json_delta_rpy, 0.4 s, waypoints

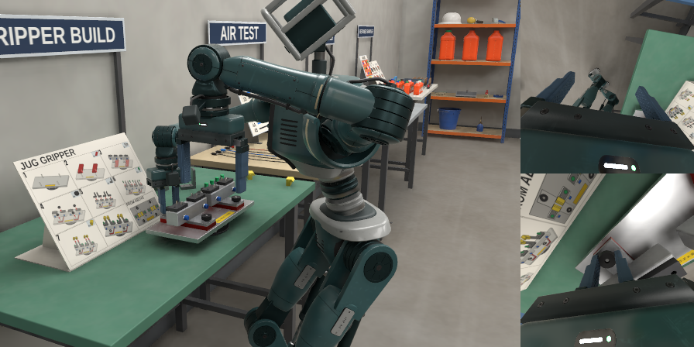R 416 -157 82, 1 3 -100, -96 -29 -1, 27. L 381 383 316, 0 0 -100, 71 -71 0, 110. Base. Camera 532 1264 578, -25 -93 -27, -96 26 0

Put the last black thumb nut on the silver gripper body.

{"right": {"position": {"x": 0.5, "y": -1.9, "z": -1.1}, "rotation": {"roll": -0.5, "pitch": 0.7, "yaw": -24.3}, "grip": 0.00}, "left": {"position": {"x": 0.2, "y": -0.4, "z": 0.0}}}
